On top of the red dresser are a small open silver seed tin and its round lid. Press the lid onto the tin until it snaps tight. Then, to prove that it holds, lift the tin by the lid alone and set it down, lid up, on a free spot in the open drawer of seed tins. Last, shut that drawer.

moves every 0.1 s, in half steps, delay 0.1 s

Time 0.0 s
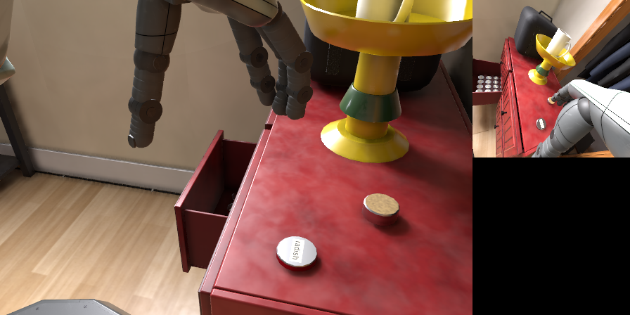C534 R494542333500600500586500552115t519487648i527625649m505626650r484626645e418541350

hold
Rm500498500
Ri497500500m500477498r500488501
Ri495500500m501448482r500451492
Ri493500499m502435455r502430465
Rm502452449r503439437
Rm502479463r504471444
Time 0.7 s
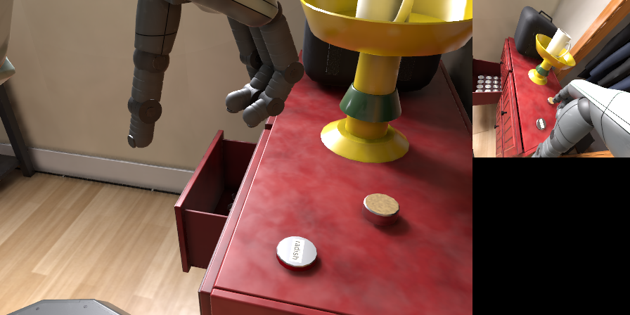C534 R494542333500600500586500552087t519487648i521622649m506563620r483564625e418541350

Rm501495485
Rm501498492r500500491
Ri499500500m500499494
R506510499500502500500t500503501i500497500
R515526498500504500500t500507501i500494500
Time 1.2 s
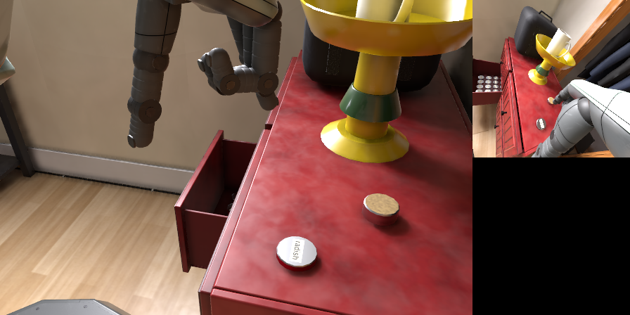C534 R495543333500600500586500551080t520487647i519620650m508552590r487549580e418541350

R522544499500506500500t500510501i500491500
R531558498500508500500t500511501i500491500
R539570496502510499500t500510500i500490500
R544578496501512497500t500511500i500489498
R545584495498512497500t500510500i500489492
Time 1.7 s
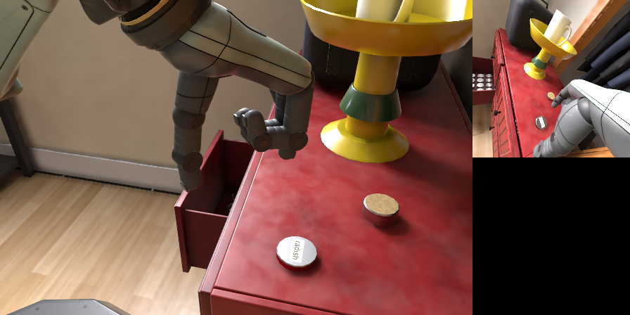C534 R503558332500600501589500545058t520502649i520606650m508552589r487549580e415542353

R545584495498512497500t500509498
R542576497501512497500t500509491i500496492
R536568498501510497500t501509493i500497498r500500499
R529554498498508497500t500514501i502486495m500500497r500500497
R521540497498506497500t499496503i500500498m500501500r500500499
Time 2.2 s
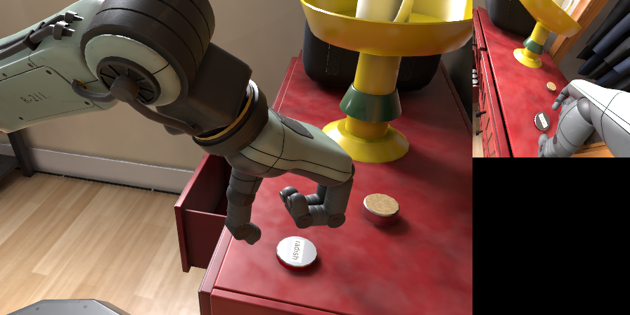C534 R514578331500600501593499536037t520517642i520594641m508552589r487549580e414542354

R515528498500506496500t500498496i500503498r500500501
R511518499t500502494i500501500m500500501r500500501
R504510500t501517493i502487497m500500497r500500497
R503504501t500499496i500502500m500500501r500500501
Rt500500499i500499499m500500499r500500499
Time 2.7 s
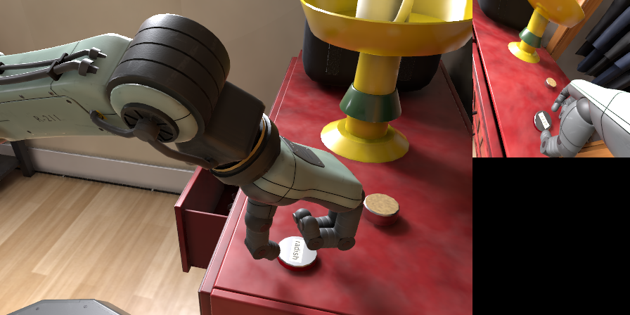C534 R517584331502600501594498533022t520528639i522585637m508553587r487549578e414542354

Rt500490498i499510501m500500502r500500502
Rm500500501
R502506503498500501500i499505501
R507514508499500503500
R507520508
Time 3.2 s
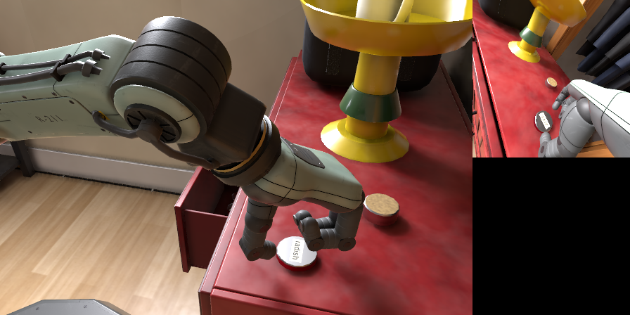C534 R518585331502600500594498533036t521518637i520594638m508553589r487549579e414542354

R505524504
R501522502
R498516501
R500512500
R500512500
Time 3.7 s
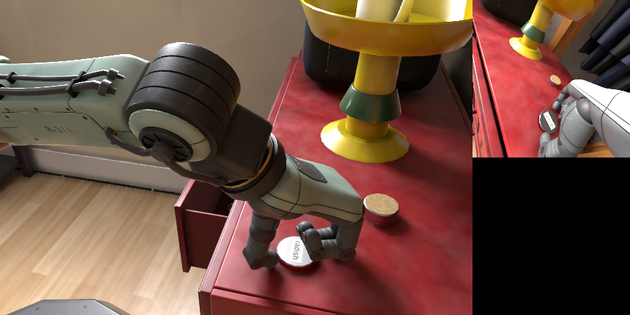C534 R519590332501600500594499533037t521517636i520595638m508553589r487549579e414542354

Rt499500501
R498512501
hold
hold
Rt499500501i500500499
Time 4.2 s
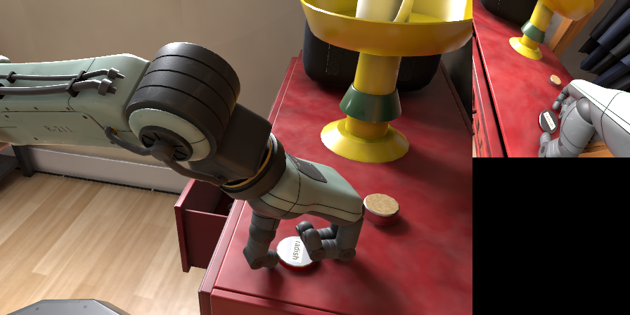C534 R519590332501600500595499533037t520518636i520595638m508553589r487549579e414542354

R499506503t501504494i501496494
R499502503t502505492i502495492
R499502503500500500500t502505493i501495494
R498502501t501504497i501496497
Ri501496500
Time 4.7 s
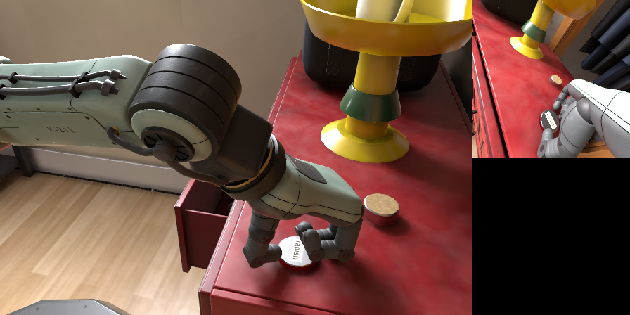C534 R518591333500600500595500533029t522523629i522589631m508553589r487549579e414542354

R500504500t501502500i501495500
Rt500502500i500495500
R500504500t500500501i500499500
Rt499503500i500496498m500500497r500500498
Rt500506499i501494497m500500496r500500496
